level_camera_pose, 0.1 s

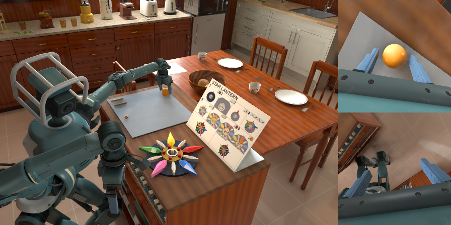R -133 632 530, 0 100 0, -1 0 -100, 110. L -3 869 1584, 13 98 17, 78 0 -63, 68. Base. Camera 911, 1 55 83, 100 -2 0
R467658382500600500499500400110 L499717646513598517578500437068 B500500500

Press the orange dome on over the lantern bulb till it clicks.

L499717646513598517578500437028
